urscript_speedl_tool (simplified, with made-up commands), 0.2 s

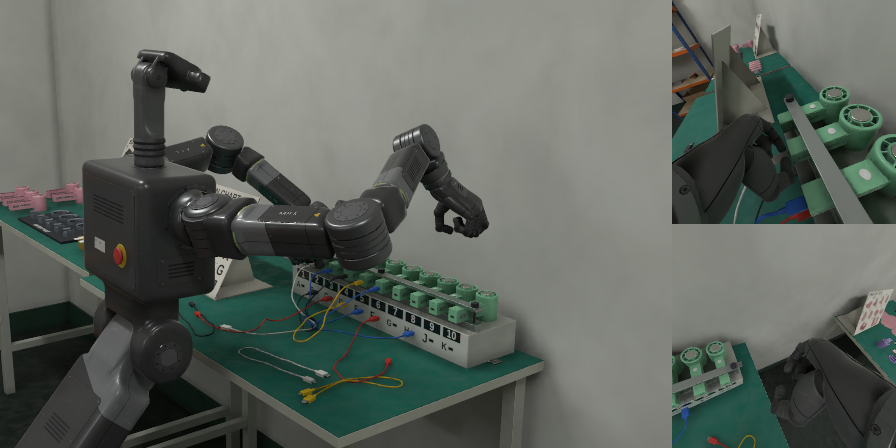R 254 452 1690, -5 96 29, 98 10 -19, 11, tips 18 28 107, 18 65 108, 7 44 74, -10 40 66, -21 40 60. L -49 674 2193, 27 92 30, 64 6 -77, 2, tips 18 -34 107, 18 -57 108, 7 -45 62, -11 -43 55, -22 -42 50. Base. Camera 776, 0 25 97, 100 -1 0

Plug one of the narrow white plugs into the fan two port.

right: speedl(in_tool([0.000, 0.000, 0.000, 0.00, 0.00, 0.00]), a=5)
right: rq_move(225)
right: set_thumb([0.000, 0.000, 0.000])
right: set_index([0.000, 0.000, 0.000])
right: set_middle([0.000, 0.000, 0.000])
right: set_ring([0.000, 0.000, 0.000])
right: set_little([0.000, 0.000, 0.000])
left: speedl(in_tool([0.009, -0.004, 0.002, -0.04, 0.00, 0.10]), a=5)
left: rq_move(255)
left: set_thumb([0.000, 0.000, 0.000])
left: set_index([0.000, 0.000, 0.000])
left: set_middle([0.000, 0.000, 0.000])
left: set_ring([0.000, 0.000, 0.000])
left: set_little([0.000, 0.000, 0.000])
set_base([0.000, 0.000, 0.00])
